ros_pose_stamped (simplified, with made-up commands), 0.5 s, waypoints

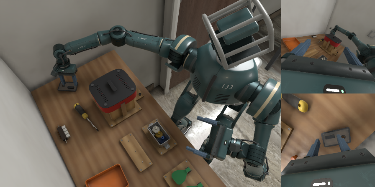R 460 -651 55, 21 15 -97, 56 -83 -1, 56. L 384 68 294, 25 -97 -7, -95 -26 17, 110. Base. Camera 729 133 1090, -38 -35 -85, -63 77 -4
right_pose: {position: {x: 0.4598, y: -0.6513, z: 0.0551}, orientation: {x: -0.949, y: -0.290, z: -0.121, w: 0.041}}
right_gripper: {position: 0.0556}
left_pose: {position: {x: 0.3838, y: 0.0682, z: 0.2935}, orientation: {x: 0.613, y: -0.399, z: 0.502, w: 0.461}}
left_gripper: {position: 0.1100}
base: {forward: 0.0000, left: 0.0000, turn_left: 0.000}

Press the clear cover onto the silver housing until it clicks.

right_pose: {position: {x: 0.4601, y: -0.6516, z: 0.0515}, orientation: {x: -0.949, y: -0.289, z: -0.121, w: 0.041}}
